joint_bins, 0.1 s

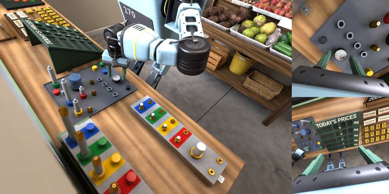R joints 139 38 -77 97 115 -114 67, 438 -193 374, 0 0 -100, 0 -100 0, 110. L joints 110 48 -99 128 81 -83 118, 376 184 45, 0 1 -100, 60 -80 -1, 58. Torso joints 433. Base. Camera 739 676 575, -53 -43 -73, -72 68 12

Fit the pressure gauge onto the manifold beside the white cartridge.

128 128 128 128 128 128 128 255 126 127 127 127 126 129 128 135 128 128 128 128
